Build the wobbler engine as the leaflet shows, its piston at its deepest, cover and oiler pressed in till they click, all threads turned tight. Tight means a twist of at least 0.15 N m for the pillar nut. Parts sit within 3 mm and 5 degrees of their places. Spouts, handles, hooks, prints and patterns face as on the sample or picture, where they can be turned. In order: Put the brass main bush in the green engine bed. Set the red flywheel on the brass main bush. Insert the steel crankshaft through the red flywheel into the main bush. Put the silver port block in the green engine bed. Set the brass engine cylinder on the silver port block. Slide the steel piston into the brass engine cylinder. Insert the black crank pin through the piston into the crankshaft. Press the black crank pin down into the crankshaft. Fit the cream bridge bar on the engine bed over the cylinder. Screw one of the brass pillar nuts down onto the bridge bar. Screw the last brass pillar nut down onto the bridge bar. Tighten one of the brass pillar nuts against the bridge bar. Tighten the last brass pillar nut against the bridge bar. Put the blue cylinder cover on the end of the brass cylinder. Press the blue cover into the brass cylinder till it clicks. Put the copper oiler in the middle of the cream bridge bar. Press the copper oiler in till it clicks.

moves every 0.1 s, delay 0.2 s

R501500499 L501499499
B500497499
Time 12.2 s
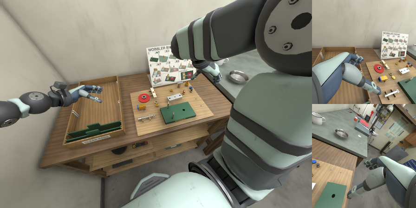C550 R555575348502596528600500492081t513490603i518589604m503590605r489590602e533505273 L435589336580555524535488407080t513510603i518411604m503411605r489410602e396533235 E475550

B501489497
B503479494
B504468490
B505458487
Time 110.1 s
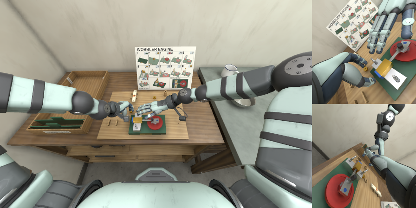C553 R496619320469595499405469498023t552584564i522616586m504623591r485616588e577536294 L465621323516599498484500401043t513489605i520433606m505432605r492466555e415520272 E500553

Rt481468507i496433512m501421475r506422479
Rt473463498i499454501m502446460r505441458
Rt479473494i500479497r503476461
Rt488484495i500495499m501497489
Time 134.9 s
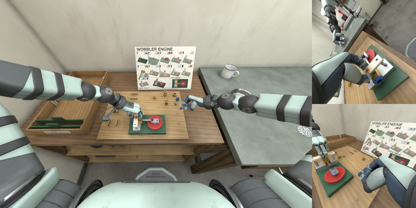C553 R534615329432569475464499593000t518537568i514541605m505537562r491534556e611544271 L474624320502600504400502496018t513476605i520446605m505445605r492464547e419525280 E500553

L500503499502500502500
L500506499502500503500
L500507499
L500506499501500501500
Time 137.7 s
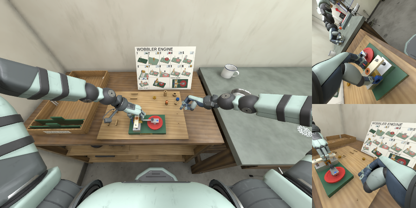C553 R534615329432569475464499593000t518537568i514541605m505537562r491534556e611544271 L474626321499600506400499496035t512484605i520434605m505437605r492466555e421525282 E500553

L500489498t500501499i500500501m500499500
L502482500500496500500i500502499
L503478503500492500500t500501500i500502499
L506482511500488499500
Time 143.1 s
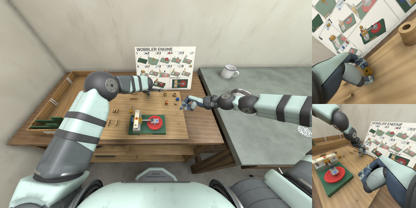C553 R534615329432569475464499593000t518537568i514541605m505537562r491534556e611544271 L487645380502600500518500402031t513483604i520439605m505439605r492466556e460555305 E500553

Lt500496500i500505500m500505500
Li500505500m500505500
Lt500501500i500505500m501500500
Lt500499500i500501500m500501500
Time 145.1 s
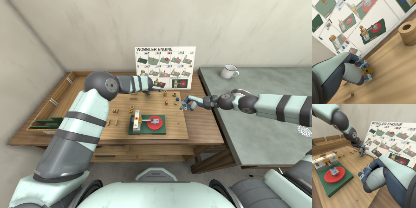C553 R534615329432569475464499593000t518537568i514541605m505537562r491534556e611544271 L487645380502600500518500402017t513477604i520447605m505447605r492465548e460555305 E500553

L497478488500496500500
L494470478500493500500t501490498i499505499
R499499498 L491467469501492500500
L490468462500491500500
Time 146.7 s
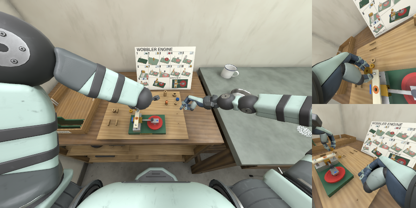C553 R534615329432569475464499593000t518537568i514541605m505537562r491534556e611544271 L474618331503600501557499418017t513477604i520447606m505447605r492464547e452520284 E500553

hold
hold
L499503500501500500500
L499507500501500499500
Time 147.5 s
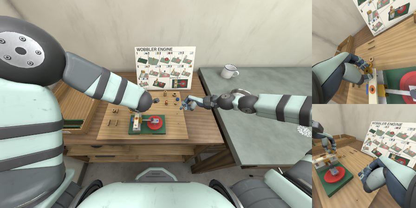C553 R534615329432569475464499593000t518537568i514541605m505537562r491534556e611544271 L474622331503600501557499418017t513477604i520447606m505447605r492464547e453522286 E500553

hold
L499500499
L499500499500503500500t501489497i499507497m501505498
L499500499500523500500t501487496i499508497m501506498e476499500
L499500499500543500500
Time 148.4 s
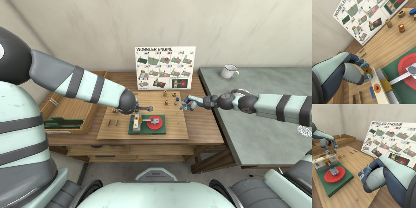C553 R534615329432569475464499593000t518537568i514541605m505537562r491534556e611544271 L474623331503600500510500401017t512476604i520447605m506446605r492464547e438521284 E500553

L500500498500550500500e472508496
L500500498500554500500
L499500499500557500500
L499500499500557500500
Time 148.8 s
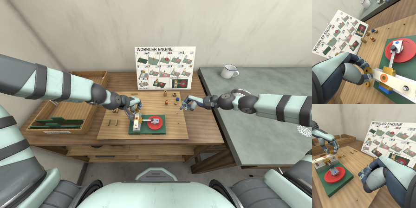C553 R534615329432569475464499593000t518537568i514541605m505537562r491534556e611544271 L474622331501600499443500418017t512476604i520447605m506446606r492464547e424521279 E500553

L499500498500556500500
L500500498501557500500
L499500498501557500500
L499500498500557500500
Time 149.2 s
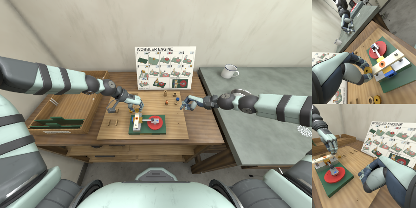C553 R534615329432569475464499593000t518537568i514541605m505537562r491534556e611544271 L474623331500600499401500487017t513476604i520447605m506446606r492464547e420528285 E500553

L499500498500557501500
L498500498500556501500
L498500498500556501500
L497500498500557501500
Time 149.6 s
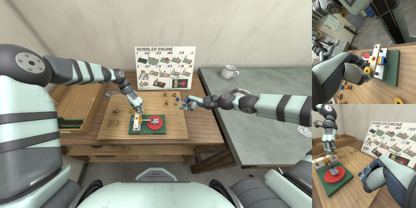C553 R534615329432569475464499593000t518537568i514541605m505537562r491534556e611544271 L474623331499600500418499558017t513476604i520447605m506447606r492464547e434534295 E500553

L497500498500546501500
L497500498500523501500t503487496
hold
L497500499500500500500
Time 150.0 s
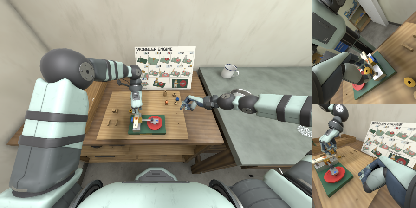C553 R534615329432569475464499593000t518537568i514541605m505537562r491534556e610544271 L473623330498600502494498600017t512476604i520447605m506447606r492464547e454537298 E500553

hold
hold
L499500499t501492498i499504499m500504498
L500499500499498500500t500499500i500501500m500501500
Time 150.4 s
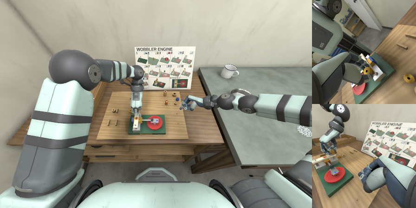C553 R533615329432569475464499593000t518537568i514541605m505537562r491534556e611544271 L473623331498600502501498600017t513477604i520448605m506447606r492464547e456538298 E500553

Lt500501500i500499500m500499500
L499500499500495499500m500499500
L499500499501477499500t500501500i500500499m500499500
L499499499501456500500t500501500i500499500m500499500
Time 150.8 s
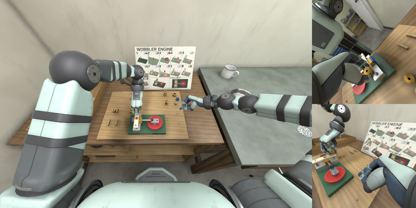C553 R534615329432569475464499593000t518537568i514541605m505537562r491534556e611544271 L474623331498600500499500600019t513478604i520446605m506446606r492464547e455538298 E500553

L498499499500445500500t500505500i500496500m500496500
L498499498500443499500t500504500i499496500
L499499498500444499500t500502500i500497500
L500499498500445500500i500498500m500497500r500501503e459488480
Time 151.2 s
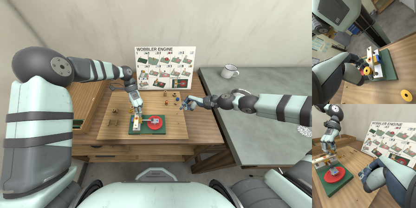C553 R534615329432569475464499593000t518537568i514541605m505537562r491534556e611544271 L474623331498600500438499579025t513481604i520443605m506443606r492464547e441536297 E500553

L500499499500445500500r500502505
L500499499500444500500m500499499r500502506
L500500499501444500500r500501505
L500500499501444500500
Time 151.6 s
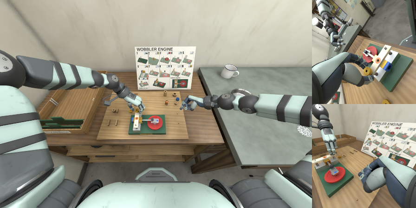C553 R534615329432569475464499593000t518537568i514541605m505537562r491534556e611544271 L474623331499600499400499508029t513482604i520441605m506439606r492465551e424530288 E500553

L500499500500444500500r500500502
L500499500500444500500
L500499500500447500500r500500501e529485497
L500499500501449500500e528493505
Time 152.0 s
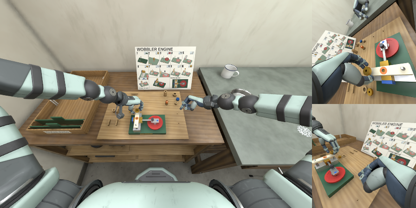C553 R534615329432569475464499593000t518537568i514541605m505537562r491534556e611544271 L474623331501600498427499431029t513482604i520440605m506440605r492466555e420524280 E500553

L498499500501451499500t500496500i500504500m500504500e534497509
L497499500500452499500t500495500
L498499499499451499500i500504500m500504500e560496504
L498498498499447499500t500496500i500505500m500505500
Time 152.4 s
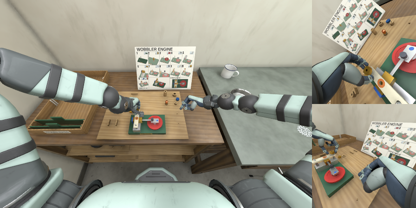C553 R534615329432569475464499593000t518537568i514541605m505537562r491534556e611544271 L474623331503600500492500400025t513480604i520442605m506442605r492466555e432519281 E500553

L498499498499452499500t500496500i499500500
L498499499500473500500t500501500m500505500
L498500499500500500500t501498500i499503500m500501500
L498500500501529500500t502492498i499506499m499502499r500500499
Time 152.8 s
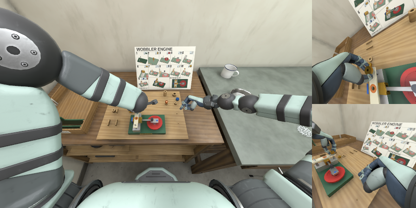C553 R534615329432569475464499593000t518537568i514541605m505537562r491534556e610544271 L473622330504600500557498418019t512477605i520444606m506446605r492466555e455519282 E500553

L500500500501547500500t502490498r500500497
L501500499501551500500t501490497m500502498e450497497
L501501499501549500500t500490497i500506498e453500495
L502501499501549500500m500503499r500500498e461502494
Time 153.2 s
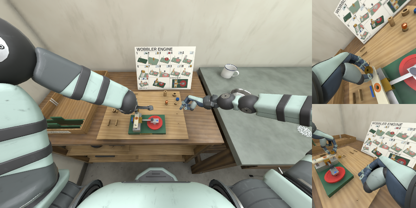C553 R534615329432569475464499593000t518537568i514541605m505537562r491534556e611544271 L473623331503600499515499401017t513476604i520445606m505447605r492466554e447518281 E500553

L502500499501549500500t500492498r500500498e467506496
L502499498501551500500t501490497i499507498m500504499r500500498
L502500498500555500500t502489497i499507498m500505498r500500498
L501500498500557500500t503490497m500504498r500500498
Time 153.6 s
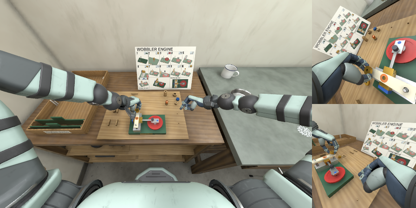C553 R534615329432569475464499593000t518537568i514541605m505537562r491534556e611544271 L473623331502600499455500410016t512475604i520445605m505447605r492466551e430518278 E500553

L501500498500557500500t503489497m500505498r500499498
L501500497501556500500t503487496i498508498r500499498
L501499497500557500500
L500499497500557500500r500499499
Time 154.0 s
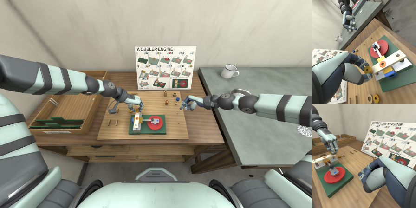C553 R534615329432569475464499593000t518537568i514541605m505537562r491534556e612544271 L474623331500600499404500471016t512475604i520445605m505447604r492466549e422525283 E500553

L500499497500557500500
L500499497500556501500
L499500497500556501500t502490497i499508498m500504499r500499499
L499500497499556501500t502491498i500507498m500503499
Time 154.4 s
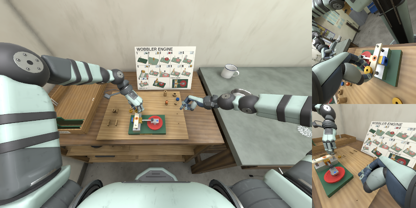C553 R534615328432569475464499593000t518537568i514541605m505537562r491534556e611544270 L474623331499600500421499561016t512475604i519445605m505447605r492464547e431532292 E500553

L498500497499555501500
L498499498500541500500t502489497i499507498m500503499
L498499498500519500500t502487497i499508498m500504499
Lt501489497i499507498m500503499
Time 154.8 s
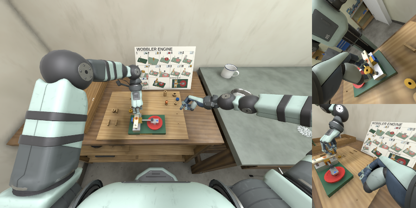C553 R534615329432569475464499593000t518537568i514541605m505537562r491534556e611544270 L474623330498600501490499600016t512476604i520445605m505447605r492463547e451538298 E500553

Lt501491497i499506498m500502499
Lt502490497
Lt501495499i499503499m500501499
Lt501500500i501500500m500501500
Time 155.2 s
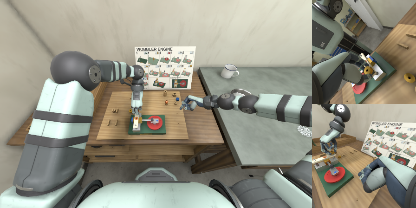C553 R533615329432569475464499593000t518537568i514541605m505537562r491534556e611544271 L474623331499600501500499600016t511476604i520446605m505447605r492463547e455539298 E500553

Li500499500m500499500
Lt501501500i500499500
L498500499500485500500i500499500m500499500
L498500499500463500500t501501500i500498500m500498500
L497500499500448499500t501505500i500496500m500494500r500500501
L498499498501444499500r500501504
L499499498501444500500t500503500r500503505
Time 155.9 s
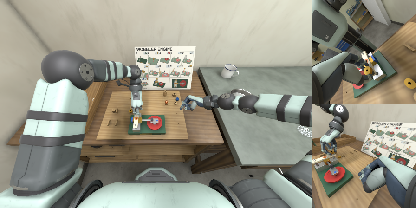C553 R533615329432569475464499593000t518537568i514541605m505537562r491534556e610544271 L474623331498600500474499597021t512478604i520443605m505445605r492463547e448538299 E500553

L500498498500444500500m501499500r500502506e459486481
L501499498500444499500
L500499499500444499500r500500504
L499499500500444500500
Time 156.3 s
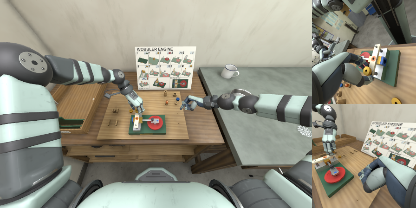C553 R534615329432569475464499593000t518537568i514541605m505537562r491534556e611544271 L474623331498600500411499545029t512482604i520440605m505440605r492466552e431532292 E500553

L499500500500444500500
L500500499501444500500
L501499499501444500500
L500499500500446500500e529482493
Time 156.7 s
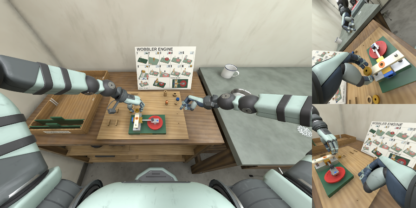C553 R534615329432569475464499593000t518537568i514541605m505537562r491534556e611544271 L474623331500600498407500464029t512482604i520440605m506440605r492466555e421525282 E500553

L500499500500449500500e530489500
L499499500500450500500t500497500i500503500m500502500e529497507
L498499500500451499500t500495500i500505500m500504500e533502512
L497498500500449499500i500505500
